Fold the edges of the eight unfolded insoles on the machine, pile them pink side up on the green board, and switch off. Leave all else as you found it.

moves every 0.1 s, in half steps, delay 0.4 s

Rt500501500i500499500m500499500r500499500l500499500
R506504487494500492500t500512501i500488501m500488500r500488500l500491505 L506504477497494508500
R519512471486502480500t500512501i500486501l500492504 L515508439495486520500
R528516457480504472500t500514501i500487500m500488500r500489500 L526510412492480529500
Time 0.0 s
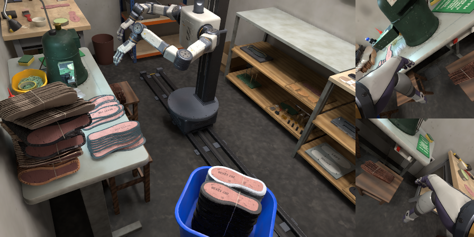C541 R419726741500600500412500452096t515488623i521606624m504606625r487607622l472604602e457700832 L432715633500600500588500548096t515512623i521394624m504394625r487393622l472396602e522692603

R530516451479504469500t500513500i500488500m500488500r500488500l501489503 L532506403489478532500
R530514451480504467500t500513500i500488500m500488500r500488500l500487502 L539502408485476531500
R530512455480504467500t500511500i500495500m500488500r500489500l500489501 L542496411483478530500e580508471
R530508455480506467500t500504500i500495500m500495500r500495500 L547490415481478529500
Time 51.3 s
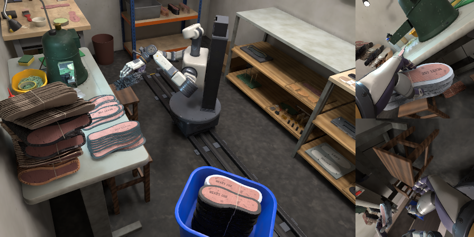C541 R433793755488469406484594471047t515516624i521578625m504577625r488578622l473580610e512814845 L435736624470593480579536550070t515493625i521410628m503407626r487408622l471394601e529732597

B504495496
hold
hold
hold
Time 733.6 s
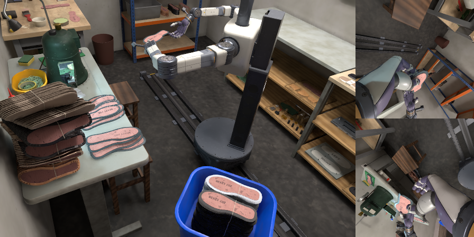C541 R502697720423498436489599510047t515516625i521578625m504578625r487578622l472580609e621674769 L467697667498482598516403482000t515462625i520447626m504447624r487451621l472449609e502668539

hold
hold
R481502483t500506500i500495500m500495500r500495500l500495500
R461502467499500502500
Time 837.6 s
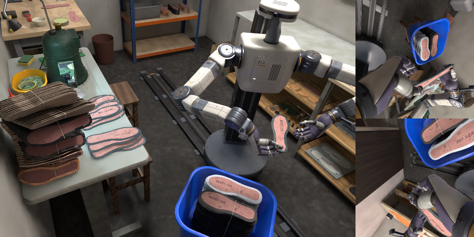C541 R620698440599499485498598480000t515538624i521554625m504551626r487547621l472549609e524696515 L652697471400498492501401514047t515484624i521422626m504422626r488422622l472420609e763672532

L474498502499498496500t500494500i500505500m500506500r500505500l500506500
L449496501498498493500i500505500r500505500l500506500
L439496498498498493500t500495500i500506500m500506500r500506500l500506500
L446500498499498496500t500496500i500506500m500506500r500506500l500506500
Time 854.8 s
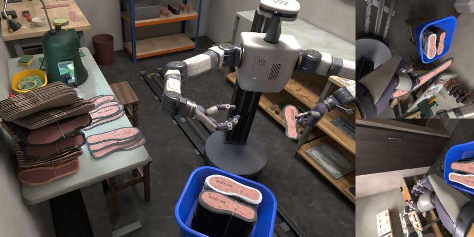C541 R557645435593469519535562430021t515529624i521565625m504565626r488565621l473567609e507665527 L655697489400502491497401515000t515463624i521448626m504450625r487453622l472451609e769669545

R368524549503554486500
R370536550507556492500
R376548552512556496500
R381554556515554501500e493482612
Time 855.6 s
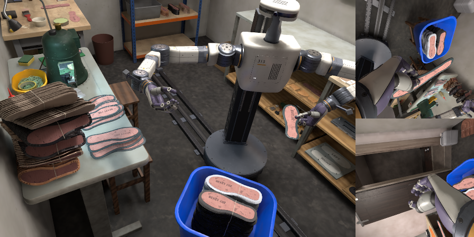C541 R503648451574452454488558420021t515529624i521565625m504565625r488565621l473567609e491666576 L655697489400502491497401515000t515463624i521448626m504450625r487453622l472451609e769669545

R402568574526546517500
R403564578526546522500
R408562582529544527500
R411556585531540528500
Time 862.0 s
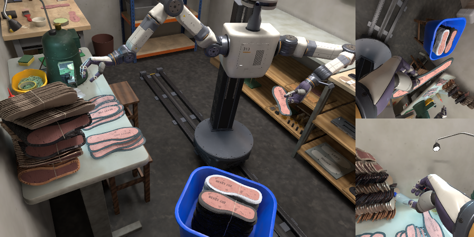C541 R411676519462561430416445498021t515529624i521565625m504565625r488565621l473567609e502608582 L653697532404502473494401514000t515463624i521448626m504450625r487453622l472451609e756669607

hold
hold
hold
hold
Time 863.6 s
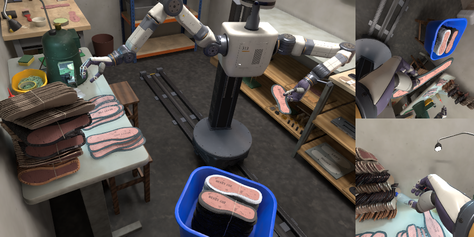C541 R411676518463561430416445497021t515529624i521565625m504565625r488565621l473567609e501608583 L654697534404502471494401514000t515463624i521448626m504450625r487453622l472451609e755669611

R500554500e496550499 L500554500e500546500
R500552500e497550497 L500550500e500546500
R500548500e500546500 L500546500e500546500
R500546500e500546500 L500546500e500546500
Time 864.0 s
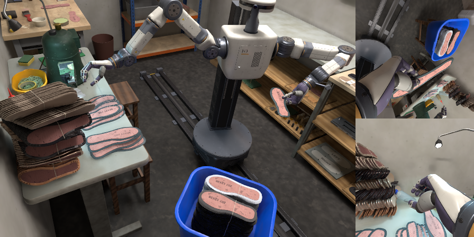C541 R411681518463561430416445497021t515529624i521565625m504565625r488565621l473567609e501614583 L654703534404502471494401514000t515463624i521448626m504450625r487453622l472451609e755675611

R500546500e500546500 L500546500e500546500
R500544500e500544500 L500544500e500546500
R500542500e500542500 L500542500e500544500
R500542500e500542500 L500542500e500542500
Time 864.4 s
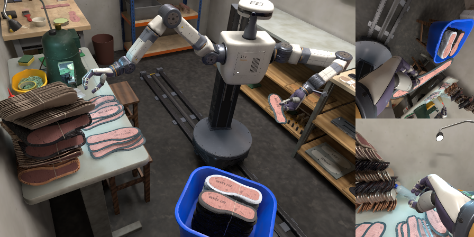C541 R411692518463561430416445497021t515529624i521565625m504565625r488565621l473567609e501624583 L654713534404502472494401514000t515463624i521448626m504450625r487453622l472451609e755684611

R500540500e500542500 L500540500e500542500
R500544500e500544500 L500544500e500542500
R500544500e500544500 L500544500e500544500
R500542500e502544501 L500542500e500544500
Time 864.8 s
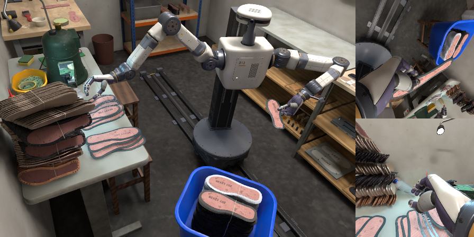C541 R411702518463561430416445497021t515529624i521565625m504565625r488565621l473567609e501635583 L654724534404502472494401514000t515463624i521448626m504450625r487453622l472451609e755695611

R500532500e505538504 L500532500e500542500
R500520500e505526504 L500520500e500530500
hold
Lt501488496m501503499r500501499
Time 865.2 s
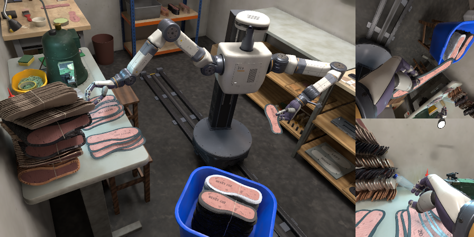C541 R411711518463561430416445497021t515529624i521565625m504565625r488565621l473567609e501643583 L654732533404502472494401514000t515463624i521448626m504450625r487453622l472451609e755704611

hold
hold
hold
hold
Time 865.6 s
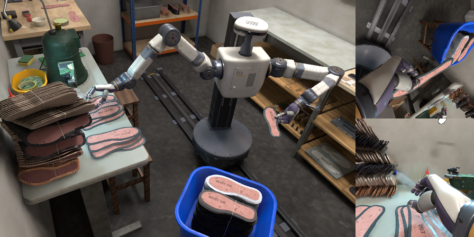C541 R411714518463561430416445497021t515529624i521565625m504565625r488565621l473567609e502647583 L654736533404502471494401514000t515463624i521448626m504450625r487453622l472451609e755708611

Ri500503500m500503500r500504500l500504500
Ri499504500m500503499r501505501l500506500
Ri499506501m500506502r501506501
Ri500506501m500506502r501506501l501506500
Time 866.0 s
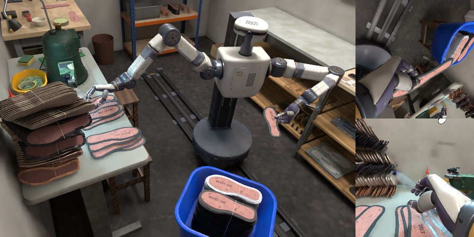C541 R411714518463561430416445497021t515529624i521565625m504565625r488565621l473567609e501647583 L654736533404502471494401514000t515463624i521448626m504450625r487453621l472451609e755708611

Ri501506501m501506502r500506501l501506500
Ri501506500m501506501r500506501l501506500
Ri501506500m500506501r499506501l501506499
Ri500506500m500506501r499506501l501506499
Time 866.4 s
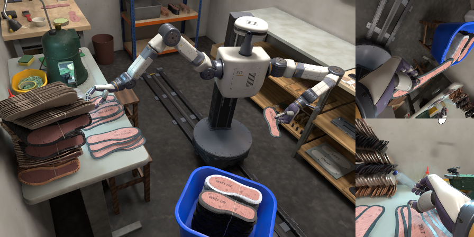C541 R411714518463561430416445497025t515529624i520569626m504568626r488570622l473573609e501647583 L654736533404502471494401514000t515463624i521448626m504450625r487453621l472451609e755708611

Ri500506500m500506501r499506500l500506499
Ri500506500m500507501r500506500l499505499
Ri500506500m500507501r500506500l499505499
Ri500506499m500507500r500506500l499505499
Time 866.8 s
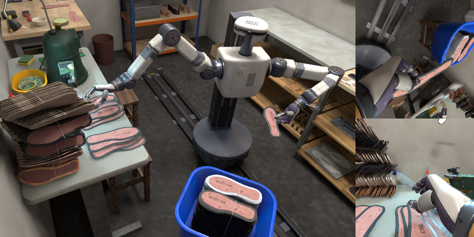C541 R411714518463561430416445497034t515529624i521578626m505577628r488579623l474581609e501647583 L654736533404502471494401514000t515463624i521448626m504450625r487453621l472451609e755708611

Ri500506499m500507500r500506500l499505499
Ri501506499m500507500r500506500l499505499
Ri501506499m500507500r500506499l499505498
Ri501506499m500507500r499506499l499505498
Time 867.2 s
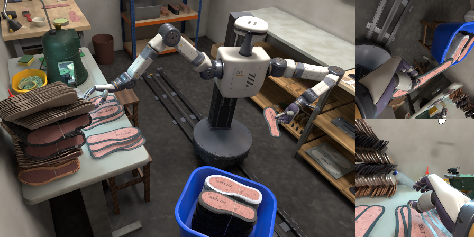C541 R411714518463561430416445497042t515529624i521586627m505586629r488587624l473588608e501647583 L654736533404502471494401514000t515463624i521448626m504450625r487453621l472451609e755708611

Ri500506499m500507499r499506499l499505498
Ri500506499m500507499r499506499l499505498
Ri500506499m500507499r500506499l499505498
Ri500506499m500507499r500506499l499505498
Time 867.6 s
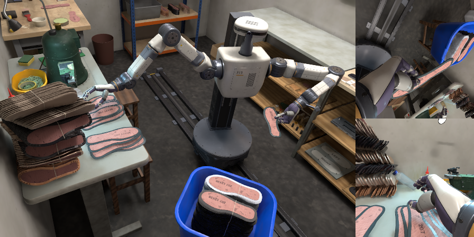C541 R411714518463561430416445497050t515529624i522593625m505595629r487594623l472594606e501647583 L654736533404502471494401514000t515463624i521448626m504450625r487453621l472451609e755708611

Ri500506498m500507499r500506498l498505498
Rt501501500i500506498m500507499r500506498l498505497
Ri501506498m500507498r500506498l499505497
Ri501506498m500507498r499506498l499505497
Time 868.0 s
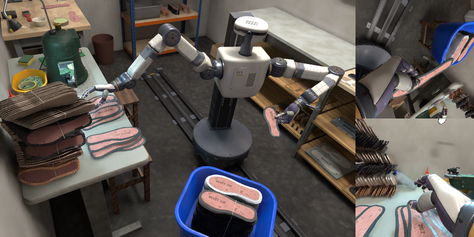C541 R411714518463561430416445497059t515529624i522601624m505604628r487602622l471601603e501647583 L654736533404502471494401514000t515463624i521448626m504450625r487453621l472451609e755708611

Ri501506498m500507498r499506498l499505497
Ri500506498m500507498r499506498
Rt499499500i500506497m500507497r500506497
Ri500506497m500506497r500506497l499502499
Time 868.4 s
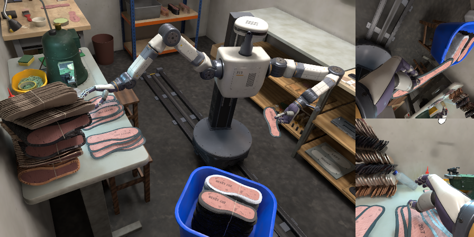C541 R411714518463561430416445497066t515529624i522608622m505612627r486609620l469607600e501647583 L654736533404502471494401514000t515463624i521448626m504450625r487453621l472451609e755708611

Ri500506497m500506497r500506497
Ri500506497m500506497r500506497
Ri501506497m500506497r499505497
Ri501506496m500506496r499504498
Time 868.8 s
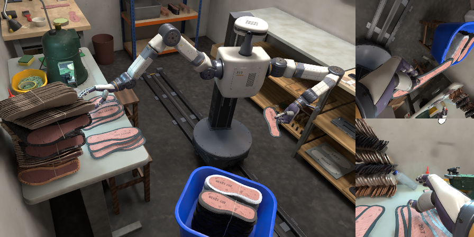C541 R411714518463561430416445497075t515530624i523617619m504622623r486618617l468612597e501647583 L654736533404502471494401514000t515463624i521448626m504450625r487453621l472451609e755708611

Rm500506496
Ri500502498m500505497r500502499
Rt501501500i500502499r500502499
Rt501500500
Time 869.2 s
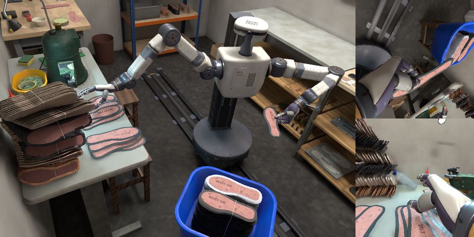C541 R411714518463561430416445497084t515529624i524625614m504630620r485625613l467612597e501647583 L654736533404502471494401514000t515463624i521448626m504450625r487453621l472451609e755708611

Rt500498500m500501500r500502499
Ri500502498
Rt499497500i500502498r500502499
R491502490502500501500i500503498 Lt500488496i500508497m500503498r501500500
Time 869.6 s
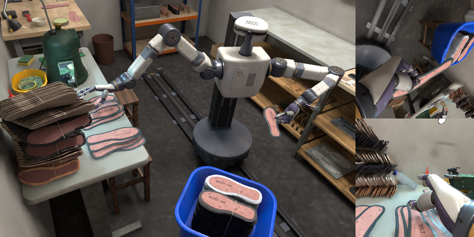C541 R411714518463561430416445497087t515529624i524626614m504635616r485628612l467612597e501647583 L654736533404502471494401514000t515463624i521448626m504450625r487453621l472451609e755708611

R476504477504502501500
R465508467506502502500t500499500i500501499r500501499
R461510465507502505500t500499500i500502499
R463508466507502505500r500501500
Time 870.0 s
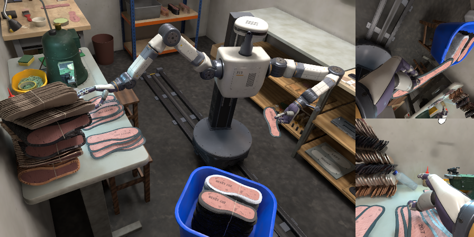C541 R411714518463561430416445497091t515527624i524628612m504636616r484630611l467612597e501647583 L654736533404502471494401514000t515463624i521448626m504450625r487453621l472451609e755708611

R463506466505502504500i500502498
R464506464505502504500
R463508466508504503500i500499500
R461508465508504503500t501500500
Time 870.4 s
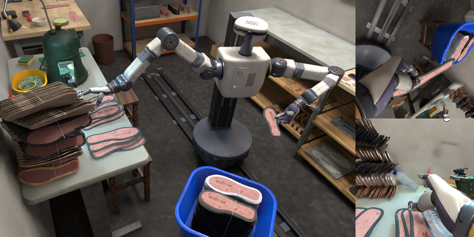C541 R405716512461563432417444495092t515525624i524629612m504636616r484631610l467612597e499651578 L654736533404502471494401514000t515463624i522448626m504450625r488452622l472451609e755708611

R462506463507502505500i500499501
R462508463505502504500i500498502l500502499
R462508463505502504500t501500500
R464508464505504504500i500501500
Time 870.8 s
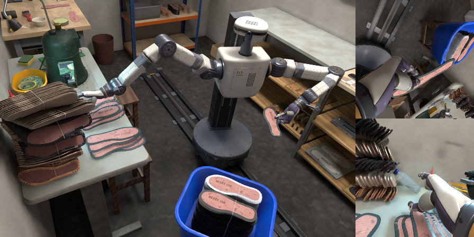C541 R397717505459565437418442494093t515525624i524630610m504636616r484631610l467612597e496660570 L654736533404502471494401514000t515463624i522448626m504450625r488452622l472451609e755708611

R464506464507504505500t501500500l499502498
R473506474t501500500l499502498
R485502488l499503497
R496500499i500501499
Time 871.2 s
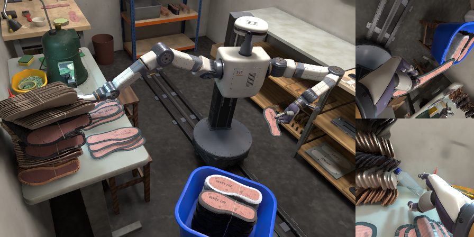C541 R390719498457567439419441493092t516525624i524628612m504636616r484631610l467613596e494667566 L654736533404502471494401514000t515463624i522448626m504450625r488452622l472451609e755708611

Rt501500500
Ri501500500
Ri500499500
Rt501500501
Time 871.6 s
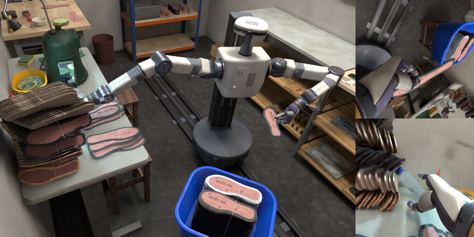C541 R384720493455568442420440492093t517525624i524630610m504636616r484631610l466616593e492676562 L653736533404502471494401514000t515463624i522448626m504450625r488452622l472451609e755708611

Rt501500500
Rt501499501i500498502
Rt501498501
Ri500499501
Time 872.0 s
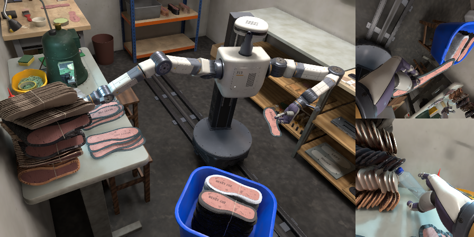C541 R384720493454568442420440492094t518525624i525630610m504636616r484631610l466617593e492676561 L654736533404502471494401514000t515463624i522448626m504450625r488452622l472451609e755708611

Rt500496501i500502499
Rt500495500
Rt500495501i501503498m500503498r500504497l499503498
Rt500495500i501502498
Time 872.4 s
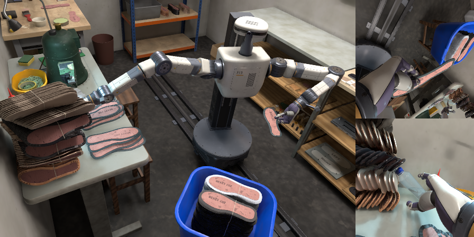C541 R384720493454568442421440492094t519523626i524628612m504636616r484631610l466617593e492676561 L654736533404502471494401514000t515463624i522448626m504450625r488452622l472451609e755708611

Rt502504501i501502498r500503497l499502498
Rt503509501i500502498r500502498
Rt502507501i500502498
Rt500502501
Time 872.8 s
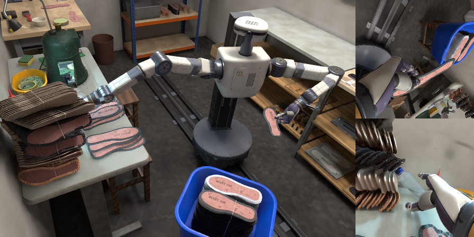C541 R384720493454568442421440492096t519517626i525631610m504638615r484634609l465618591e492676561 L654736533404502471494401514000t515463624i522448626m504450625r488452622l472451609e755708611

Rt499498500 Lt501488496i498507497
Rt497497500i500502498
Rt496497500
Rt498498500i500502498
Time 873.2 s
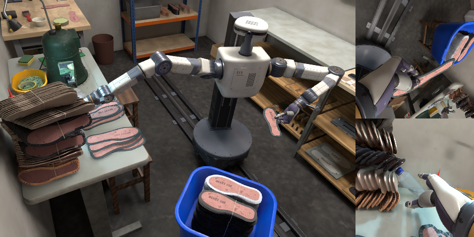C541 R384720493454568442421440492096t522523627i525630611m504639614r484636606l465619590e492676561 L654736533404502471494401514000t515463624i522448626m504450625r488452622l472451609e755708611

Rt498499500i500502498
hold
Ri500502498
hold
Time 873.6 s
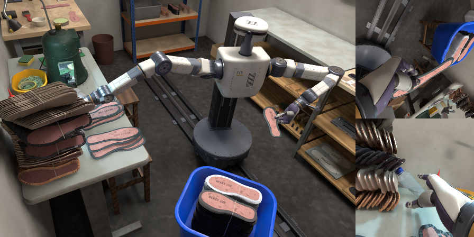C541 R384720493454568442421440492096t519521628i525628612m504639614r484636606l465619590e492676561 L654736533404502471494401514000t515463624i521448626m504450625r488452622l472451609e755708611

Ri500502498
hold
Ri501502498
hold
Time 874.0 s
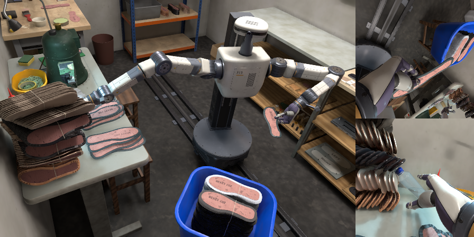C541 R384720493454568442421440492096t517520628i524626614m504639614r484636606l465619590e492676561 L654736533404502471494401514000t515463624i521448626m504450625r488452622l472451609e755708611

Rt499501500i500502498
Rt501498500
Rt500497500i500503498
Rt499496500i500503498
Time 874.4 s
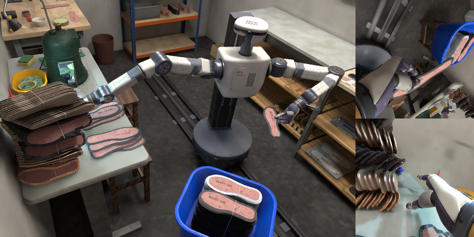C541 R384720493454568442421440492096t517520628i524625614m504639614r484636606l465619590e492676561 L654736533404502471494401514000t515463624i521448626m504450625r488452622l472451609e755708611

Rt499502500
Rt499503500i500502498
Rt499503500
Rt499502500
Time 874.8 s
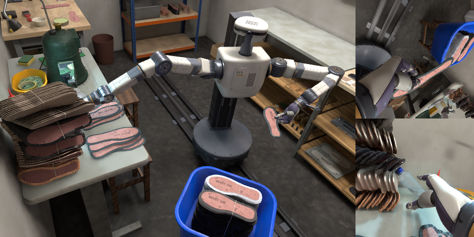C541 R384720493454568442421440492096t517519628i524624615m504639614r484636606l465619590e492676561 L654736533404502471494401514000t515463624i521448626m504450625r488452622l472451609e755708611

Ri501502498
hold
Ri500503498
Rt499500500i500503498
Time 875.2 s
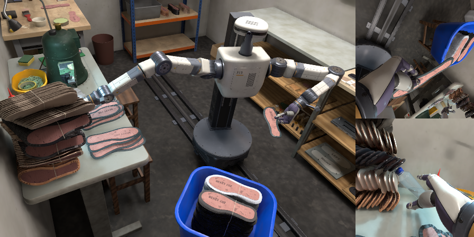C541 R384720493454568442421440492096t515520628i524624615m504639614r484636606l465619590e492676561 L654736533404502471494401514000t515463624i521448626m504450625r488452622l472451609e755708611

hold
Ri500502498
Rt499500500
hold
